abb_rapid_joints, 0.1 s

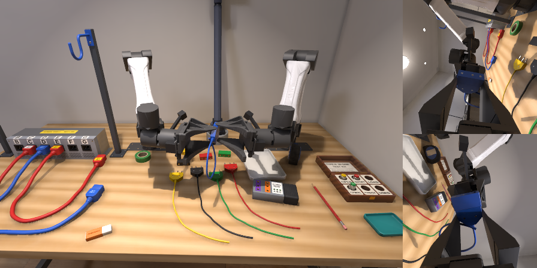R joints 20 2 144 -52 29 88, 312 -26 188, 15 99 -4, 3 3 100, 47. L joints 28 7 148 -70 34 96, 286 -7 188, 11 -99 5, -1 -6 -100, 49. Camera 860 -32 477, -89 -4 -46, -4 100 -2
T_ROB_R: MoveAbsJ [20.1,1.8,144.4,-51.8,28.7,87.8], vmax, fine, tool0;
T_ROB_R: g_MoveTo 46.9;
T_ROB_L: MoveAbsJ [27.9,6.9,147.9,-70.3,34.3,95.6], vmax, fine, tool0;
T_ROB_L: g_MoveTo 49.2;

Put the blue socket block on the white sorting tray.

T_ROB_R: MoveAbsJ [20.1,2.5,143.8,-51.9,28.0,87.8], vmax, fine, tool0;
T_ROB_R: g_MoveTo 36.9;
T_ROB_L: MoveAbsJ [27.9,6.7,148.3,-70.3,34.9,95.6], vmax, fine, tool0;
T_ROB_L: g_MoveTo 39.2;
